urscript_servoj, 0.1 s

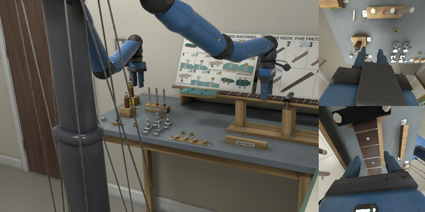R joints 8 49 40 0 -89 -108, 691 -301 188, 0 0 -100, -98 -18 0, 68. L joints 16 22 85 0 -108 -17, 547 347 177, 0 0 -100, -3 -100 0, 36. Torso joints 838. Base. Camera -866 -1021 734, 71 62 -33, 64 -77 -6
servoj([0.1389, 0.8623, 0.6933, -0.0004, -1.5552, -1.8867]) # right
rq_move(70) # right
servoj([0.2742, 0.3895, 1.4865, -0.0008, -1.8792, -0.3037]) # left
rq_move(158) # left
set_torso([0.838])
set_base([0.000, 0.000, 0.0000])

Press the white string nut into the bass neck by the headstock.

servoj([0.1384, 0.7958, 0.8637, -0.0005, -1.6597, -1.8862]) # right
servoj([0.3217, 0.4830, 1.3340, -0.0014, -1.8204, -0.3775]) # left
set_base([0.000, 0.000, -0.0001])
